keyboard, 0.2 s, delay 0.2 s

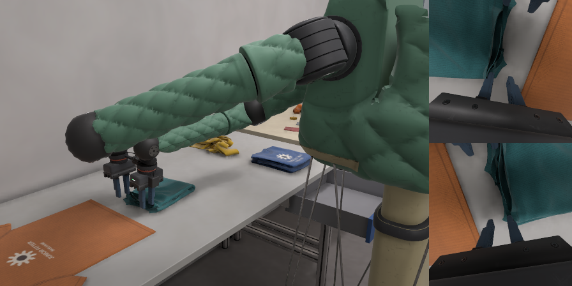R -234 632 1279, -6 100 5, 64 0 77, 28. L -336 632 1364, 5 100 -4, -64 0 -77, 28. Base. Camera 1473, 0 31 95, 100 0 0

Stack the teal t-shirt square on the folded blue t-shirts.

R> r18 s1 e1 L> a1 r19
